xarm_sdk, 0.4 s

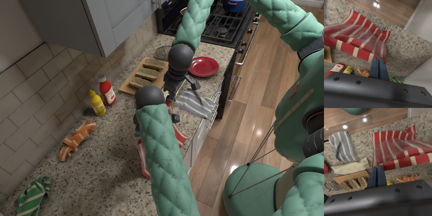R 619 124 732, 20 -3 -98, 15 99 0, 2. L 650 332 732, 20 -3 -98, -3 100 -3, 2. Base. Camera 411 681 1366, 27 -58 -76, -94 -33 -8
right.set_servo_cartesian([619.1, 123.6, 731.9, -179.9, 11.4, 171.6])
right.set_gripper_position(18)
left.set_servo_cartesian([649.8, 331.8, 732.0, -178.0, 11.4, -178.0])
left.set_gripper_position(18)
base.move(0.0, 0.0, 0.0)

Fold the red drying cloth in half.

right.set_servo_cartesian([664.2, 116.5, 689.8, -179.6, 10.7, 171.1])
right.set_gripper_position(10)
left.set_servo_cartesian([693.8, 326.0, 690.1, -178.1, 11.0, -178.0])
left.set_gripper_position(4)
